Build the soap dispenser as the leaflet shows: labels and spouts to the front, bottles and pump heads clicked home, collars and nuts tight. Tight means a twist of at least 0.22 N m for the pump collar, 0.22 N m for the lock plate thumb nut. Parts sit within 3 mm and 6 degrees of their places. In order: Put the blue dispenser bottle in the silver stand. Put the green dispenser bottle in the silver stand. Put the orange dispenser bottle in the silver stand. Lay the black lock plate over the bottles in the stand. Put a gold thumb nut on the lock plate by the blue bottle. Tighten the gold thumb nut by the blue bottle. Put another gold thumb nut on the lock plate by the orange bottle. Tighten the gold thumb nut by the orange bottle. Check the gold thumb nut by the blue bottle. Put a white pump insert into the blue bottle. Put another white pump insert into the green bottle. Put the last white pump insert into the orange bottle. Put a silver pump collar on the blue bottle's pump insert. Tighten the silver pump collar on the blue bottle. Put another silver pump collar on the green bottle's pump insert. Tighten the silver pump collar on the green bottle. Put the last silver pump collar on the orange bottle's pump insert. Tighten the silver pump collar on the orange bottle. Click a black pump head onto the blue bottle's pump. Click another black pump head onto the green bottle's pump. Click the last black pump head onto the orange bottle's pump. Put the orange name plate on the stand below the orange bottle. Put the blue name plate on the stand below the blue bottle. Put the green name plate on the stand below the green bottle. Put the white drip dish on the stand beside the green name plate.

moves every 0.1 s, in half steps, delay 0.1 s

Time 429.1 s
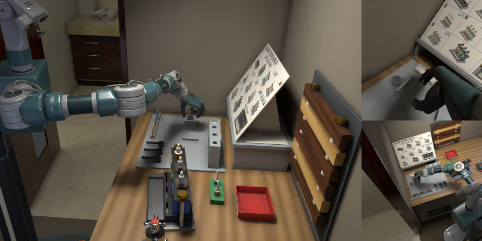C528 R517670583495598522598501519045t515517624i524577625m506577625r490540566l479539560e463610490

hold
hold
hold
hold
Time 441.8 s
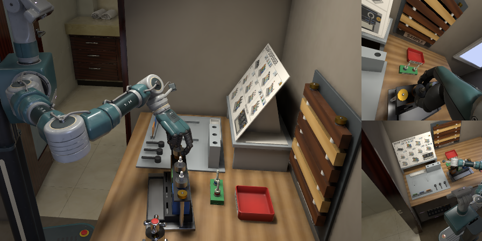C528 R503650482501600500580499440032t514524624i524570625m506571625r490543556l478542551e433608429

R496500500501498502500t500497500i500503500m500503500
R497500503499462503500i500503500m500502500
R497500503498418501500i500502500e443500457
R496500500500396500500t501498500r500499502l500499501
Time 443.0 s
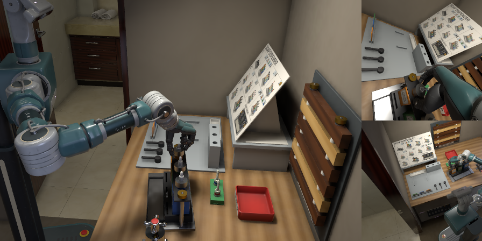C528 R503651481499600499564501577040t515519624i524574625m506575625r490541563l479538557e420611419

R499498503500396500500t500504500i500495500m500496500r500500502l500500502
R499498503500390500500
R497498503500412500500t500504500m500496500
R497498503500456500500t500503500i500495500m500496500
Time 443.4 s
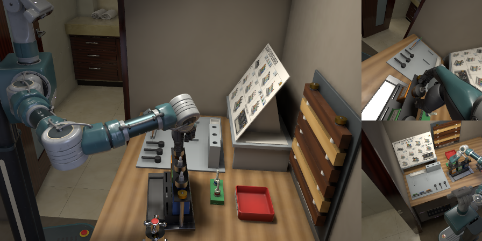C528 R503651481499600500484500599034t515523624i524571625m506572625r490540566l478539559e437613431

Rt500498500m500496500
Rm500496500
R496500501497526499500t500508499i499497499m500498499r500500499
R498500501498570501500t501516497i498494498m500494498r500500497l501501498
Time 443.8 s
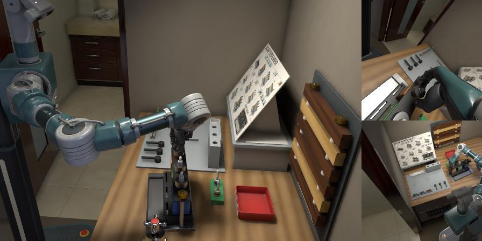C528 R503651482499600500475500597032t515521624i524568625m506568625r490540566l478539559e436613431

R495498498500600500500t501519496i498493498m499493497
R496498500500606500500t502515496r500500497l501501497
R496498501500602500500t503517495i499490497m499490496r500500497
R497500503501596497500t503519495i499489497m500489496l500500498
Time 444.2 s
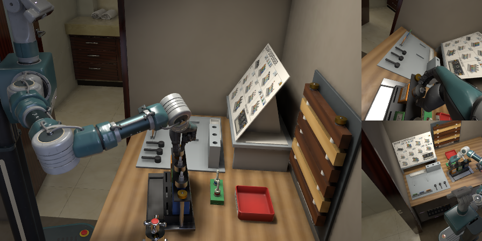C528 R503651481498600499544501590029t514525624i523568625m506569625r491540562l479540556e422613421

R497500503499592498500r500500497l500500498
R497498503500590500500l500500498
R497498503500590500500r499500497l500501498
R497498503499592498500
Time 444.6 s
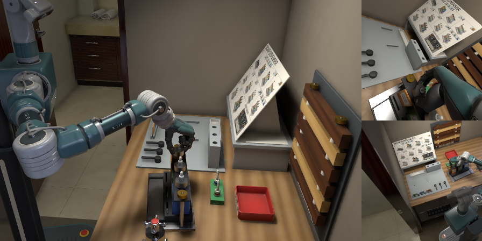C528 R503651481499600500587501549028t514525624i524567625m506569624r491540560l479540554e418612418

R497500503497598499500r500501498l500501498
R497500503498602501500t502514497i499493499m500493498
R497498503500608500500t500504499i500498499m500498499r500500501l500499500
R497498503498600501500t500499500i500501500m500501500l500499501
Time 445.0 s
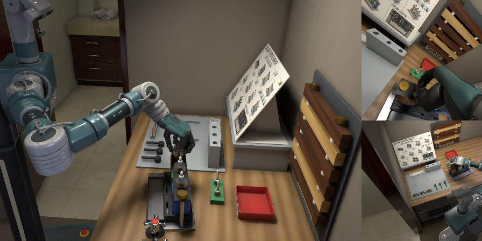C528 R503651482499600501596501471029t514525624i524568625m506569625r490541557l478541552e429613425

R496498501498562501500t500498500i500501500m500501500
R496498501t500498500i500502500m500501500
R496498500498504501500t501498500i500502500m500502500
Rt501497500i500503500m500503500
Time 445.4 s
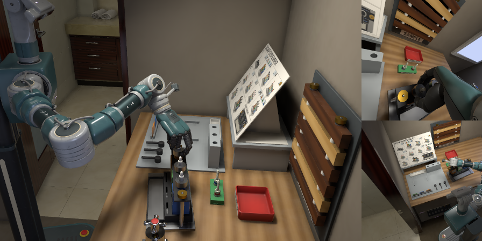C528 R503651482500600500578500437033t514523624i524570625m506571625r490540559l478540553e434613429

Ri499503500m500502500
Rt500498500i500502500
hold
Rt500499500r500500502l501500503e499492496
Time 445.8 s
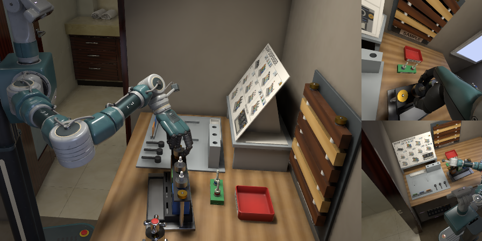C528 R503651482500600500578500437038t515520624i524573625m506574625r490540559l478540553e435613430

Ri500501500m500501500r500500504l501499504
R497500503r500499504l500499503
Rr500499503
Rr500500502l500500502
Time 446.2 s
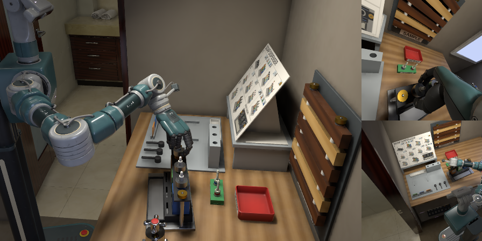C528 R503651482500600500578500437040t514519624i524574625m506574625r490540563l478539557e435612430

Rr500500502
R497498503r500500502
Rr500500502l501500502
hold
R499498503
hold
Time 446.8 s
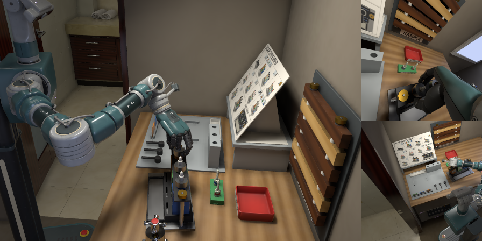C528 R503651482500600500578500437040t515519624i524574625m506575625r490540566l479539560e435612430

R497500503
R497500503
Re490442495
Re490442495
Re478330510
R496494500502500499500e474310527
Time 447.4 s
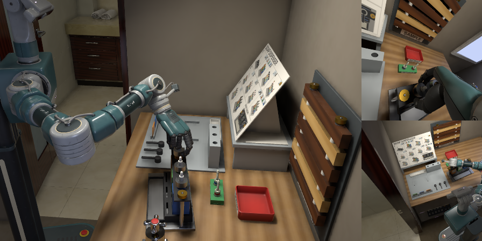C528 R503651482499600500578500438040t515519624i524574625m506575625r490540566l479539560e435608430

Rm500499500
R495492482500488500500e467440493
R493494481500442500500m500497500e449544444
R493500481500408500500m500499500e430578424
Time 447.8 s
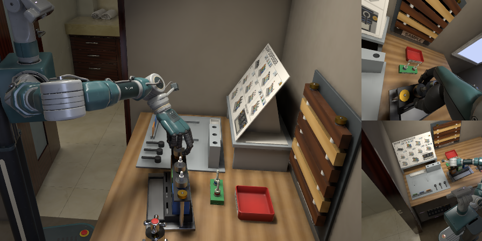C528 R503650482499600500584500446041t515519624i524574625m506576625r490540566l479539560e428590428

R494496485499400498500
R497496499499400498500
R499498503499406498500
R498498501499414498500
